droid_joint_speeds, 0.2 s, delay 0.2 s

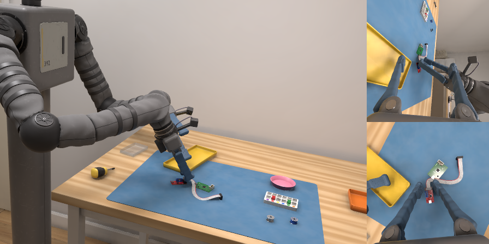R joints 53 33 -65 98 -159 84 6, 622 -97 37, 44 23 -87, 47 -88 0, 28. L joints 18 16 -28 107 -151 57 32, 595 -9 98, 60 -71 -38, -7 -52 85, 124. Camera 758 -1159 548, -15 94 -30, 98 18 10

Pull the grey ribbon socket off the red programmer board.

[0.08, 0.03, -0.13, -0.01, 0.07, -0.09, 0.09, 0.77, 0.00, 0.00, 0.00, 0.00, 0.00, 0.00, 0.00, 0.00]
